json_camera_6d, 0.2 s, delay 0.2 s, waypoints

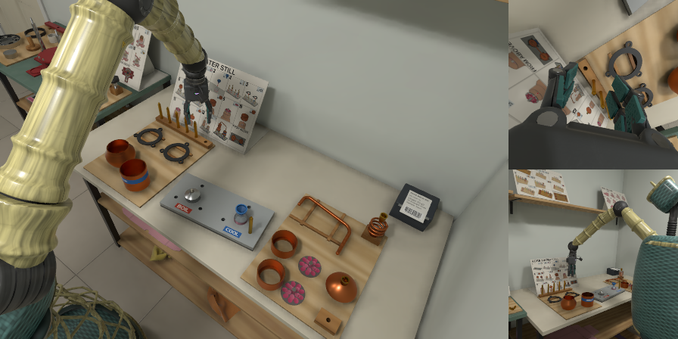R -206 -196 1205, -6 69 72, -99 6 -14, 61. Base. Camera 913, 5 -69 -72
{"arm": {"position": [-0.206, -0.196, 1.205], "rotation": [0.142, 0.721, -0.679, -0.988, 0.063, -0.140], "gripper": 0.061}, "base": [0.000, 0.000, 0.000]}

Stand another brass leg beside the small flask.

{"arm": {"position": [-0.223, -0.219, 1.230], "rotation": [0.269, 0.710, -0.650, -0.961, 0.159, -0.224], "gripper": 0.061}, "base": [0.000, 0.000, 0.001]}
